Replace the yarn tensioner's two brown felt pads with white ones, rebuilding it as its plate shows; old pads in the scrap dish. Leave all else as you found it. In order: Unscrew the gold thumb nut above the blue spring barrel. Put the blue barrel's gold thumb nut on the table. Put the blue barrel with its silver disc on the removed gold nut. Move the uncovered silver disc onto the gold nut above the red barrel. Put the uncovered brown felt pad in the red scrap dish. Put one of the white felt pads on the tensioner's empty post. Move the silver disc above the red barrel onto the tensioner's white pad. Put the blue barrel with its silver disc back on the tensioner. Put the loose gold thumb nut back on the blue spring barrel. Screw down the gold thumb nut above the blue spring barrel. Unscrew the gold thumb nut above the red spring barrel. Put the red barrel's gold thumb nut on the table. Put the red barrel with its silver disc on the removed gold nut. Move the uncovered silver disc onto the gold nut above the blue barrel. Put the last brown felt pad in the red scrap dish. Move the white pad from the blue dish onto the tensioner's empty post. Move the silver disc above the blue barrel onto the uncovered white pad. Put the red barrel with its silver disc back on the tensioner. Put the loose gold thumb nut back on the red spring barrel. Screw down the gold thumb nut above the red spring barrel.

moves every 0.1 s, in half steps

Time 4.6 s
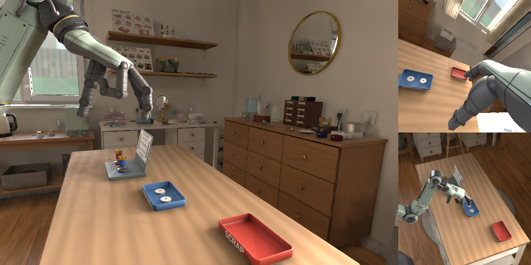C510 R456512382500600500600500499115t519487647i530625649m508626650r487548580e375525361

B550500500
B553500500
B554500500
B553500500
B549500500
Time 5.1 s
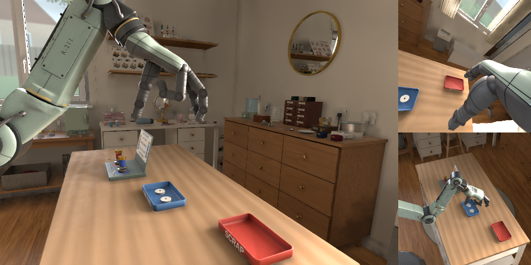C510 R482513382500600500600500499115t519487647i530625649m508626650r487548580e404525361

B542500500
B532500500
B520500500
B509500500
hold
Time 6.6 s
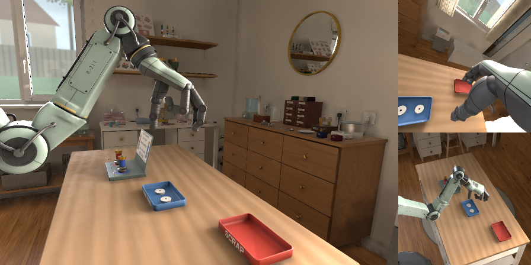C510 R483522405500600500600500491086t520502650i530605650m508609650r487548580e407531372

R445534581500508502500t500503498i500489500m500489500
R445534579500508500500t500506499i500489500m500489500
R445534579500508500500t500508500i500490500m500489500
R445534577500508500500t500510500i500490500m500489500
R443532577500506500500t500511500i500495500m500489500
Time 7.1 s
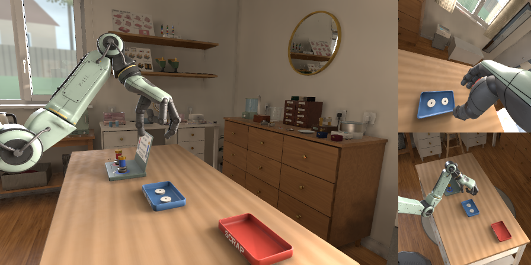C510 R469531425500600500599500484062t520511649i530590650m508593650r487548580e394535383

R441532577500506500500t500511500i500495500m500495500
R441534577500508500500t500511500m500496500
R440534575502508502500t500503500i500497500m500497500
R438534572502508502500t501518497i499489498m500489497r500500497
R438534572500508500500t500501500i501500500m501500500r499500500
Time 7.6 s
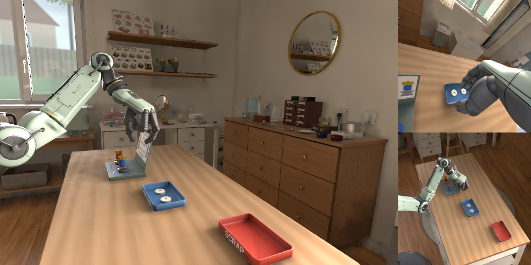C510 R450541448500600500597500476031t520530648i530580649m508580648r487549578e383535392

R436534572500506500500t500501500i501503500r500500501
R436532572500506500500t499496501m500506501
R436532570500508500500
R438530566502508500500
R442530561502506500500
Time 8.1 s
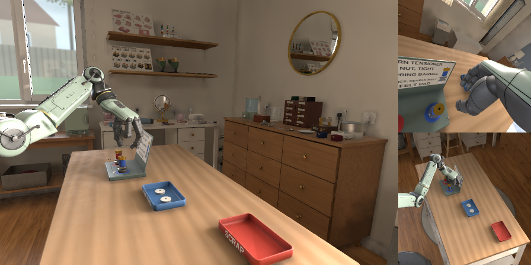C510 R433550467500600500595500469040t519527649i531586650m508586649r487548580e373532401

R455524549502504502500
R466520536500504502500
R476520527
R483522519502502500500
R489514509
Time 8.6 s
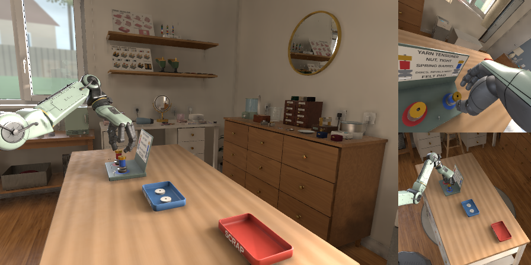C510 R425557476500600500594500466040t519527649i531586650m508586649r487548580e369529406

hold
R500500500
hold
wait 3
R502514500
R506528502
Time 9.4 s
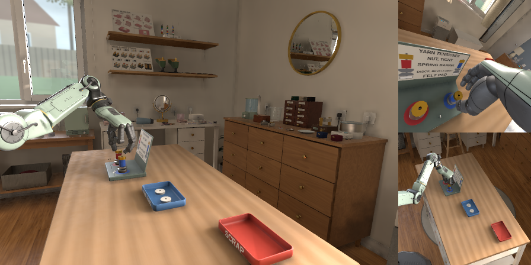C510 R425557476500600500594500466040t519527649i531586650m508586649r487548580e369530405

R504536500
R500532500
R500520500
hold
hold
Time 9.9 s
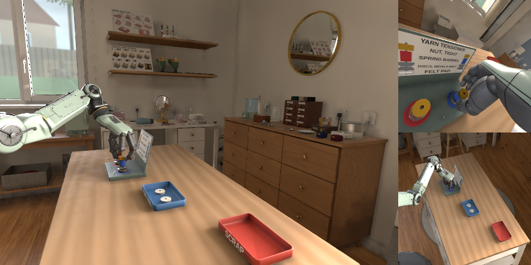C510 R425565476500600500594500466040t519527649i531586650m508586649r487548580e368531404

hold
Rt500504500i500497500m500497500
Rt500507500i500494500m500494500
Rt500510500i500491500m500491500
Rt500511500i500489500m500490500
Rt500501500i500499500m500500501
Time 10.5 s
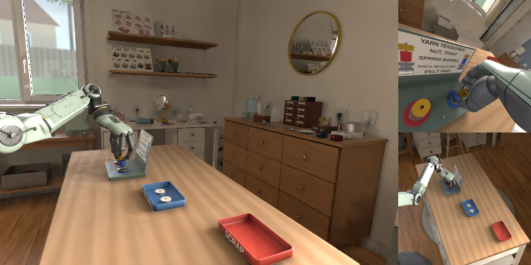C510 R425565476500600500594500466023t519535649i531577650m508578650r487548580e368531404

Rt500503498i499501499m500500499r500500498
Rt501509497i499499499m500498498r500500496
Rt501512497i499496499m500495498
R500498500500482500500r500500496
R500498500500448500500t501512497i499495499m500494498r500500497
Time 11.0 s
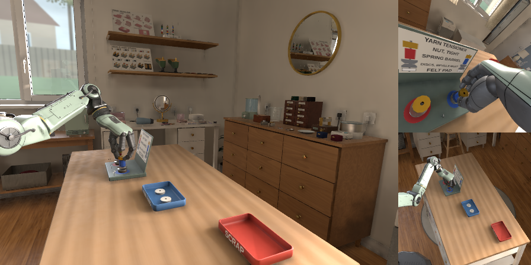C510 R425565476500600500597500477021t520537648i530577649m508578649r487549575e368532403

R500498498500426500500t501509498r500500497
R502498498500420498500t501511497r500500497
R502500500500420498500t500512497i500494498r500501497
R500500500502420500500r500501497
R502498500502422502500i500495499r500501497
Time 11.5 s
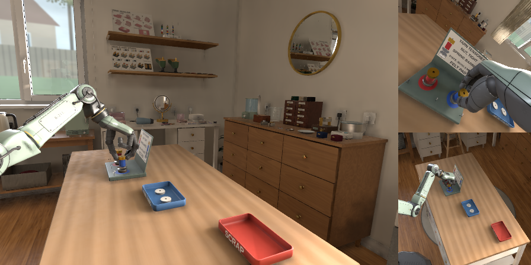C510 R425565476500600499586500551021t520536648i531575649m508577649r487550570e368544388

R502498500502424502500r500501497
R502500502502426500500
R502498502502434500500
R502498502502462500500i499496499m500496499r499501499
hold
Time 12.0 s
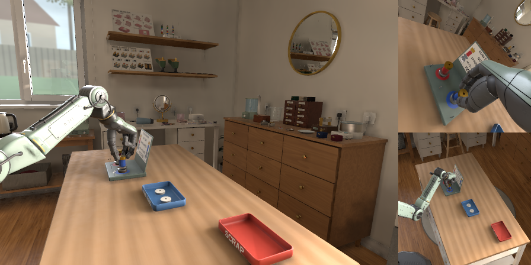C510 R425565476501600500549500587021t520535649i531575650m508576649r487551568e374546382

R502500502500500502500
hold
hold
R500500500500500500500
hold
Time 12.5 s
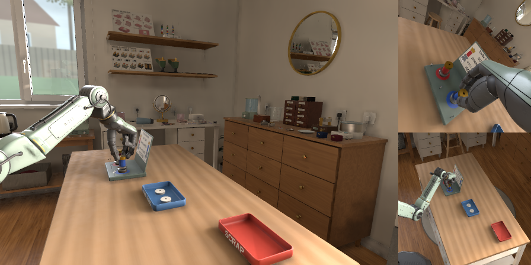C510 R425564476501600500549500587021t520536649i531575650m508577649r486551567e374546381

hold
Rt499513496
R500500500500500500500
hold
hold
hold
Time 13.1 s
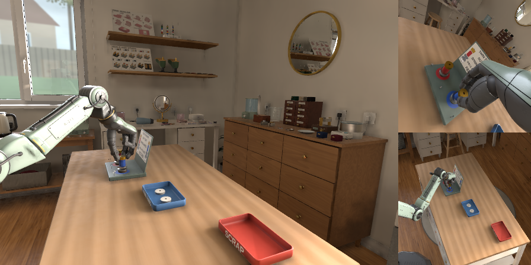C510 R425565476501600500549500587021t520536648i531575650m508577649r486551567e374546381

R502500502500494502500t499511497m500496499
R502500504500490502500t500504499i500498499m500498499
R502500502500488500500t501500500i500501500m500501500
R502500502500486500500t501500500
R502500500500486500500t500500499i500502500m500502500
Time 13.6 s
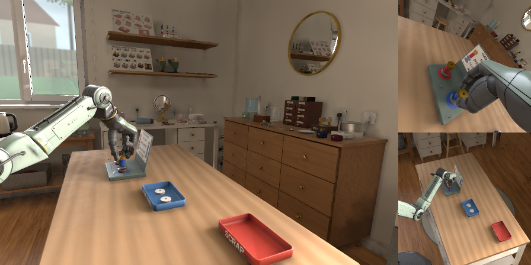C510 R425564476500600500539500592025t521533649i531576650m508578649r486551567e375545382

R506500494500488500500t499500499m500502500
R527500476500492500500t499499500i500503500m500503500
R545500457t499495500i500507500m500506500r500499502
R527502455t499491500i499508499m500509500r500499506
R496500470t499490500i499510499m500509500r501499506
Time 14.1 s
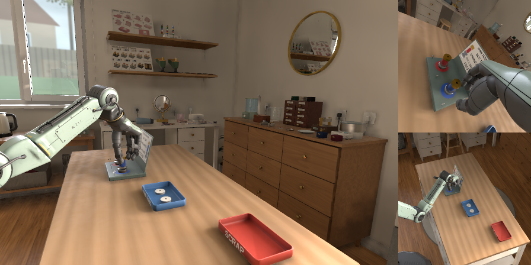C510 R431565468500600500535500594040t520527648i531587649m508586649r486550571e378546378

R477500491i500507500r501499507
R469500508i500504500r500499506
R465502516r500499505
R461502514i502495500r500499503
R461500510i502492500
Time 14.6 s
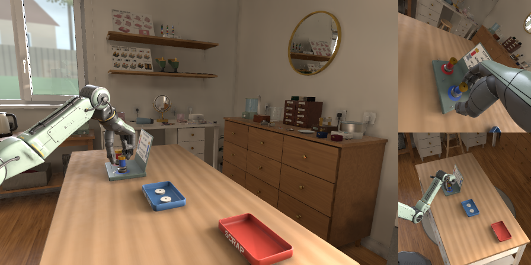C510 R424564470501600500536499593055t519522648i531598650m508594650r487548579e374547377

R463500508i501490500r500500501
R461502508i500491500
R463502508i500497500m501490499
R475502517i499501500m500488498
R499500524m500489498
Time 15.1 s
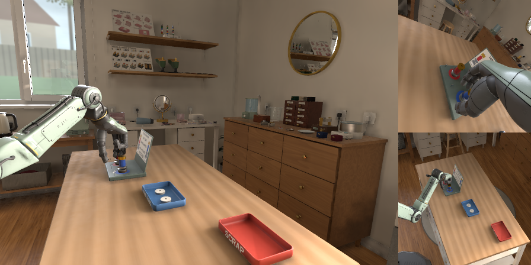C510 R416565474501600500535500594049t519522648i531589650m508591650r486549580e371548379

R535498516m500497499
R564500500m500502501
R570500476m500504501
R559498457
R526498459
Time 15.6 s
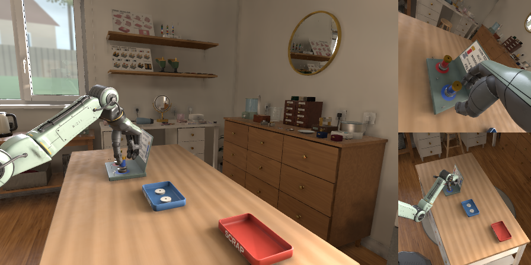C510 R432564470500600500535500594049t519522648i530590650m508590650r486549580e378545379

R496498474
R476500493
R469500508
R465502514
R459502514i502495500
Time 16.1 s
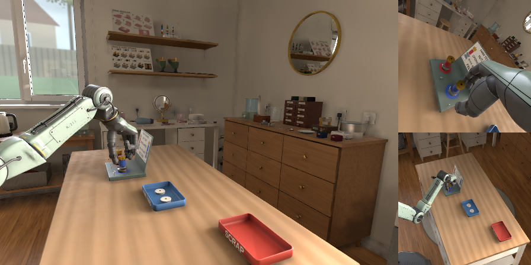C510 R426564470501600500536499593054t519522648i529599650m508590650r486549580e376547377

R457502512i502491499
R461500508i501488499
R461502508i500490499
R463502508i500497500m501490498
R475502517i500502500m500488498
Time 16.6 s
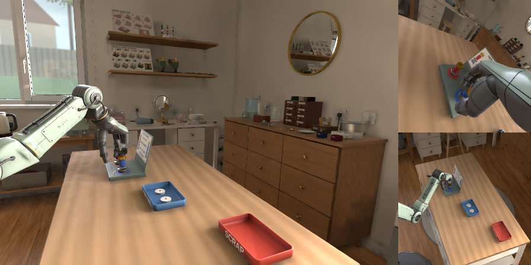C510 R417565473501600500535500594049t519522648i531587649m509594650r486549580e371548378

R497500524m500489498
R535498518i500503501m500497500
R564500500m500502501
R572500474
R559498457
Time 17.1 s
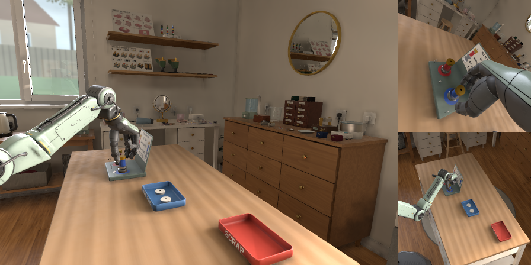C510 R429565472500600500535500594049t519522648i531591650m508590650r486549580e377545380

R526496461m500501500
R494498474m500501500
R476502493
R469502508
R463502514i501497499
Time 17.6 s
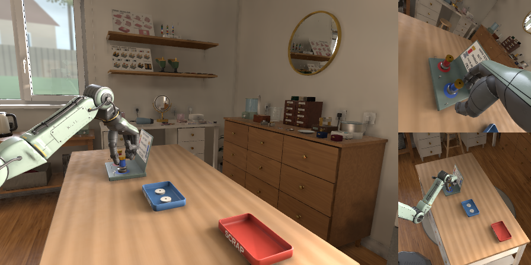C510 R428564469501600500536499593053t519522648i530598651m508591650r486549580e376547377

R459502514
R461502510i501489499
R463500508i500488499
R461502508i499490499m501494499
R463502508i499496499m501490498
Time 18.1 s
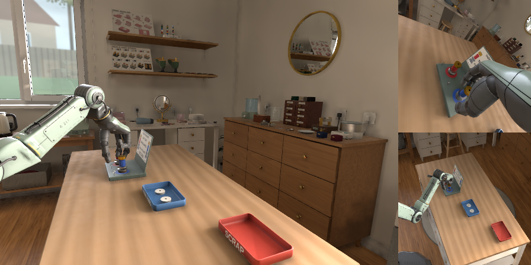C510 R419564472501600500535500594051t519522648i531586649m508598651r486549580e372548378

R475502517i500502500m501488498
R497500524i500504501m500489498
R535498518i500504501m500497500
R564500500m500502500
R572500474m500504501
